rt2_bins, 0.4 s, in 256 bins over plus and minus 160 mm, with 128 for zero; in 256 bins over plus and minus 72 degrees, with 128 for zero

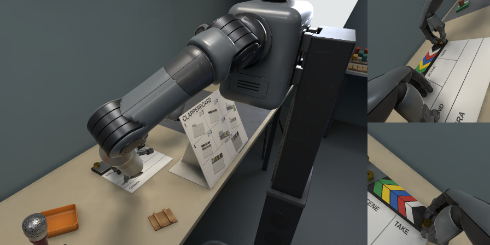R 532 -28 33, -1 1 -100, 100 -4 -1, 14, tips 16 32 123, 25 62 124, 6 63 124, -14 43 56. L 458 170 20, 0 0 -100, -85 53 0, 37, tips 17 -20 123, 26 -74 125, 6 -74 124, -13 -40 66. Base. Camera -114 779 711, 41 -77 -49, -87 -49 4

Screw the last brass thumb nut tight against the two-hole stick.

0 128 128 128 128 128 122 255 128 128 128 128 128 128 128 128 128 128 128 128 128 128 128 128 128 128 149 128 128 128 128 128 128 128 128 128 128 128 128 128 128 128
